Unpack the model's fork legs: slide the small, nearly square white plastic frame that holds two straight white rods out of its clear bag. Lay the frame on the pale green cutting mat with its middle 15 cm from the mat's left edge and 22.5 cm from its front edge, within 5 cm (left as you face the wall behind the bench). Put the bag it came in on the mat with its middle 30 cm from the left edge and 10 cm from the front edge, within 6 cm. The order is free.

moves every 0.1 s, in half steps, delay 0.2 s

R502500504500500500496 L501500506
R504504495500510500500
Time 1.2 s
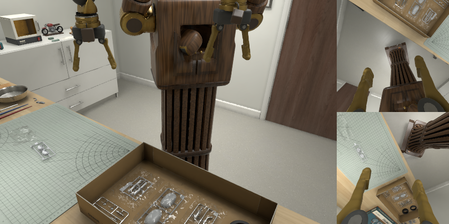C529 R443562430501600502599499517100e487461474 L541549412500600500402500483100e581468476

R510512482500526500492
R516520472500538500500
R520524467499544502496e514536439
R522524467499546502500e501528446
R522524467499548502496e492524450
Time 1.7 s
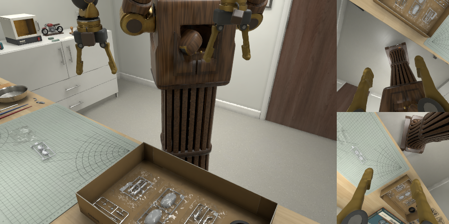C529 R445565426501600502600499502088e488463471 L541549412500600500401500483100e581468476

R520522467498546499500e491526448
R520524467498546499496e495530447
R521524465498546499500e498532446
R521524465499546502495e501534446
R521524465499546502500e499534448
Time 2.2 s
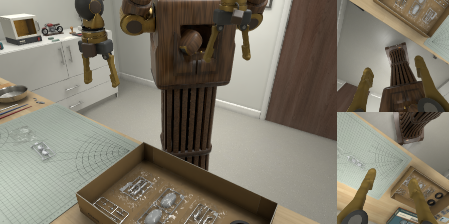C529 R450570418501600502594499467079e488466466 L541549412500600500401500483100e581468476

R521524465499546502496e499536448
R521524465498548499500e498536446
R521524465498548499496e499538448
R521524468498548499500e499540448
R521524468500546500496e501542449
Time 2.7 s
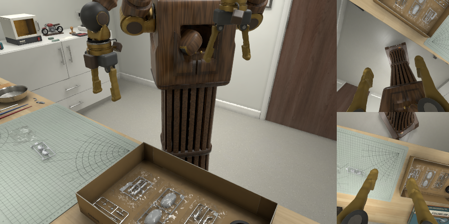C529 R455576410501600501577500436067e487469460 L541549412500600500401500483100e581468476

R521522465499546502500e509546448
R521524465499546502495e506546448
R521524465497546500500e509548448
R522524467498546499496e511552449
R521524468498546499500e512554451
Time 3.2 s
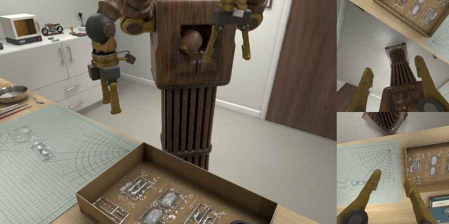C529 R460582402501600501549501413057e488474454 L541549412500600500401500483100e581468476

R522524467500546500496e505552453
R521524465499546502500e505552453
R521524465499546502496e507556454
R521524465497546500500e510558454
R522524467498546499496e504558454
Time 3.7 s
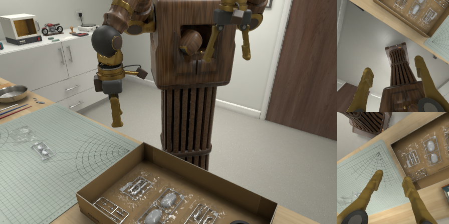C529 R464587393501600501516501401046e489479448 L541549412500600500401500483100e581468476

R522524467498548499500e503558456
R520524467498548499495e503560456
R520524467500546500500e507564457
R520524470500546500496e509566458
R520526470499546502500e508568460
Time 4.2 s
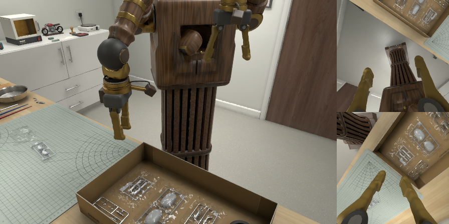C529 R469593385501600500480501402036e490486443 L541549412500600500401500483100e581468476

R517528473497546500500e503566461
R517536473497542500500e500572459
R519546474498536499500
R519564474498524499500
R518580476498514499497
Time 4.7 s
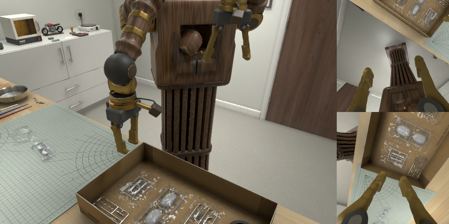C529 R473600378500600500449500414032e493494438 L541549412500600500401500483100e581468476

R515594479
R514598483
R510578490
R505544497
hold
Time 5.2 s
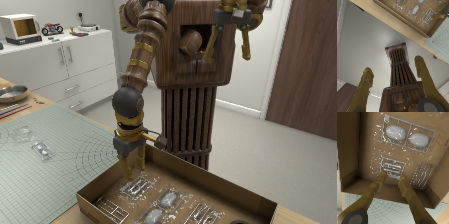C529 R477619372500600501442501419029e492510431 L541549412500600500401500483100e581468476

hold
hold
R499498504500500500500
hold
hold
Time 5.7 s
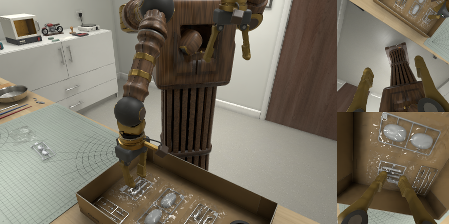C529 R478623371500600500442500419029e492514429 L541549412500600500401500483100e581468476

hold
hold
hold
R499496507
hold
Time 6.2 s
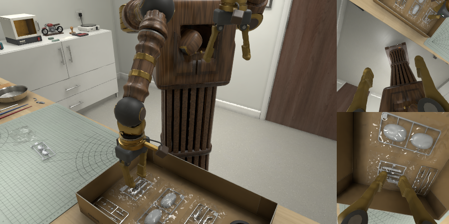C529 R478623371500600500442500419029e492515429 L541549412500600500401500483100e581468476

hold
hold
R498498506
R498510509
R498522512
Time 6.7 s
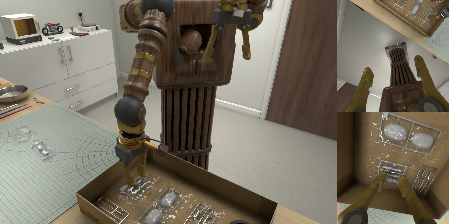C529 R478622372500600500442500419029e492514429 L541549412500600500401500483100e581468476

R500530510
R499524507
hold
R501504506
hold
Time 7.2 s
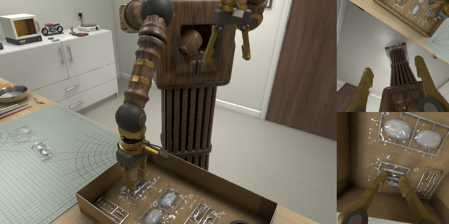C529 R478627373500600500442500419029e492517429 L541549412500600500401500483100e581468476

R499498504
hold
R499498504
R499504502
R499508502
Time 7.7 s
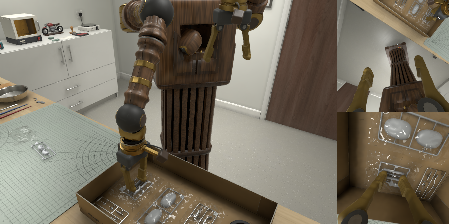C529 R478628373500600500442500419029e491518428 L541549412500600500401500483100e581468476

R499508502
hold
hold
hold
hold
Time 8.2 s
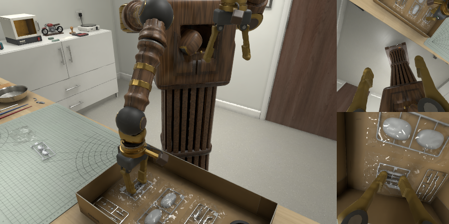C529 R478629372500600500442500419029e491519428 L541549412500600500401500483100e581468476

R499500504
hold
R499502504
hold
hold
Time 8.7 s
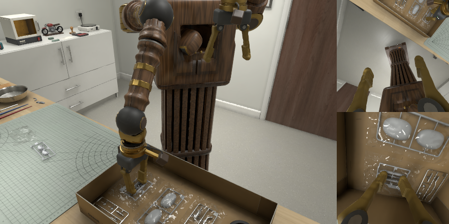C529 R478629372500600500442500419029e491519428 L541549412500600500401500483100e581468476

hold
R499500504500500500490
R499500504500500500490
R499500504500500500490
R499500504498500499490
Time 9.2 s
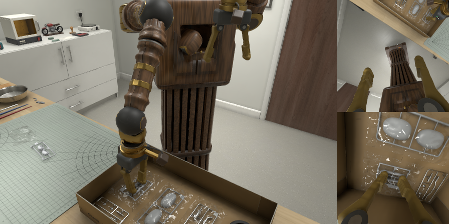C529 R478629372500600500442500419020e491519428 L541549412500600500401500483100e581468476

R499500504498500499492
R499498504
R499498504500502500495
hold
hold
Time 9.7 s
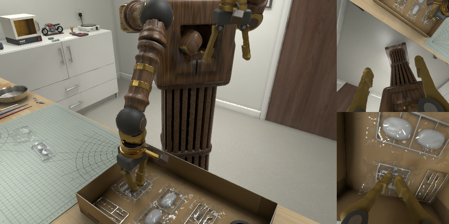C529 R478630372500600500442500418003e491520428 L541549412500600500401500483100e581468476

hold
hold
hold
hold
hold
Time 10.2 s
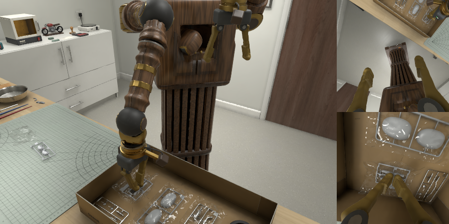C529 R478630372500600500441500419001e491520428 L541549412500600500401500483100e581468476

hold
hold
hold
hold
hold
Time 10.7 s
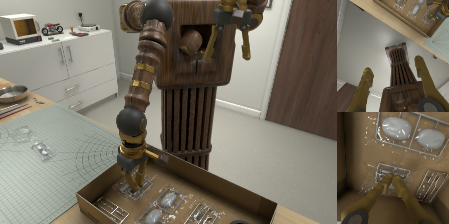C529 R478630372500600500442500419001e491520428 L541549412500600500401500483100e581468476

hold
hold
hold
hold
hold
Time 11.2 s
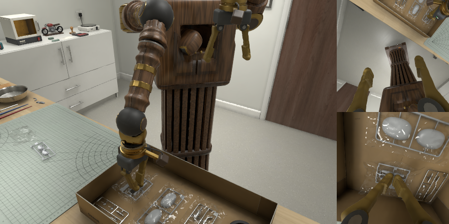C529 R478630372500600500442500419001e491520428 L541549412500600500401500483100e581468476

hold
hold
hold
hold
hold
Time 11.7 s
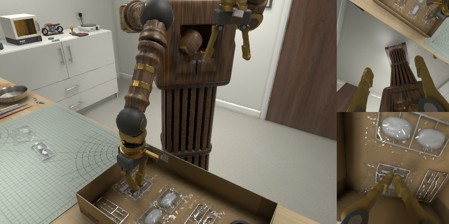C529 R478630372500600500442500419001e491520428 L541549412500600500401500483100e581468476

hold
hold
hold
hold
hold
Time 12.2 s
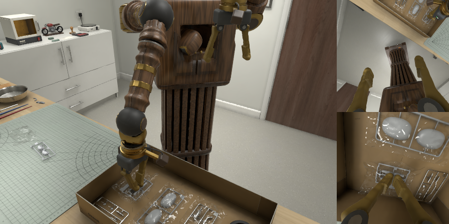C529 R478630372500600500442500419001e491520428 L541549412500600500401500483100e581468476

hold
hold
hold
hold
hold
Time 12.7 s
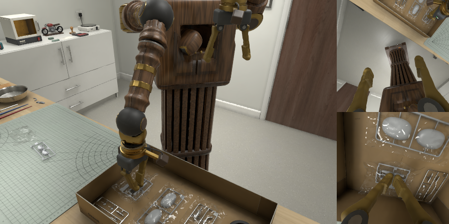C529 R478630372500600500442500419001e491520428 L541549412500600500401500483100e581468476

hold
hold
hold
hold
hold
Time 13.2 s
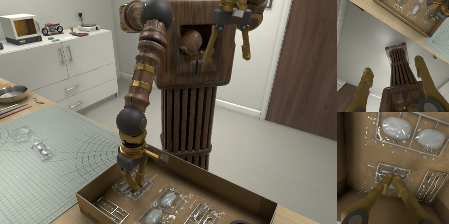C529 R478630372500600500442500419001e491520428 L541549412500600500401500483100e581468476

hold
hold
hold
hold
hold
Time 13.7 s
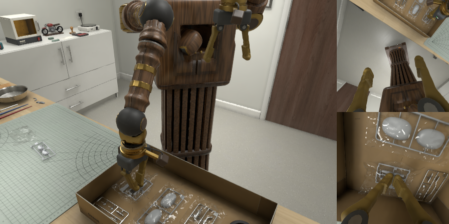C529 R478630372500600500442500419001e491520428 L541549412500600500401500483100e581468476

hold
hold
hold
hold
hold
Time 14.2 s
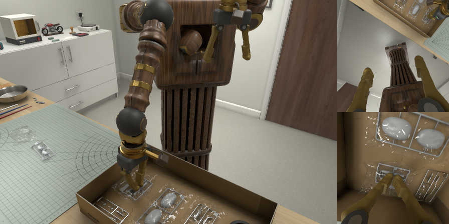C529 R478630372500600500442500419001e491520428 L541549412500600500401500483100e581468476

hold
hold
hold
hold
hold
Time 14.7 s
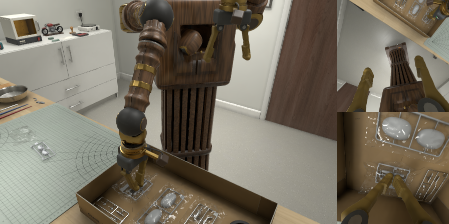C529 R478630372500600500442500419001e491520428 L541549412500600500401500483100e581468476

hold
hold
hold
hold
hold
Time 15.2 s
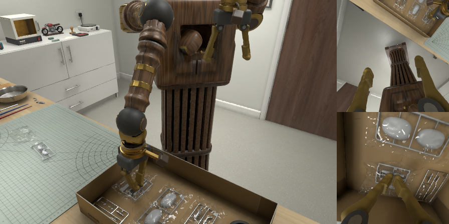C529 R478630372500600500442500419001e491520428 L541549412500600500401500483100e581468476

hold
hold
hold
R499470507498496499500 L485514503496498515493
R499444507498494499500 L472530503493498531486
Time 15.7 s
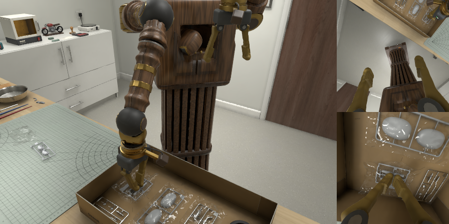C529 R478630372500600500442500419001e491520428 L541549412500600500401500483100e581468476

R501424506498492499500 L463542501490496544500
R501420506500492500500 L462544502490496546494
R499420507501490498500 L459544500490494546500
R498422509500490500500 L459544500490496546493
R499424514500490500500 L459542500489496548500
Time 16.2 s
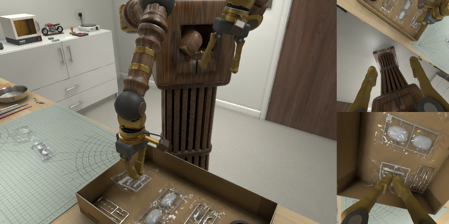C529 R478618372500600500446500416001e492511430 L535557412476597495405475481080e589469474

R499428517500488500500 L460540501489496548493
R497434523500484500500 L460540501490494546500
R493442528501480498500 L457538501489494545494
R493452531501474498500 L455538501489496545500
R495460532500468500500 L452538502487496547497
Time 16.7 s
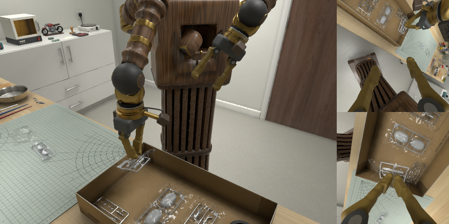C529 R477602375500600499454499411001e493499436 L526566411445582486420443481063e602479467

R495468532500464500500 L449540499489498548500
R493474533500464500500 L443542500489500548496
R492476538500462500500 L438542500487500547500
R492478540500462500500 L435542501487500547497
R491478542500462500500 L435540501487500547500
